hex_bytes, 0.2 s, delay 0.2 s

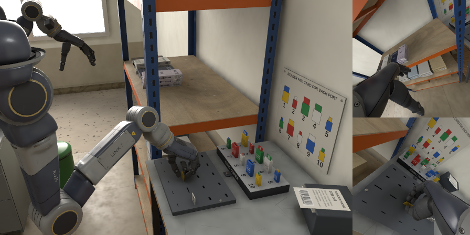R 12 558 752, 0 100 0, 97 0 26, 12, tips 15 33 124, 23 60 125, 6 60 125, -10 40 66, -21 39 59. L -377 324 1112, 0 100 0, -85 0 -52, 96, tips 15 12 123, 21 -106 124, 4 -106 125, -13 -107 122, -28 -104 102. Base. Camera 583, -1 44 90, 100 2 0

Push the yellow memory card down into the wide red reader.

800800800800800800FFF80281F8008017D58028007D4801800800800800800800800800800800800800000800800800800800800800800800800800800800800800800800800
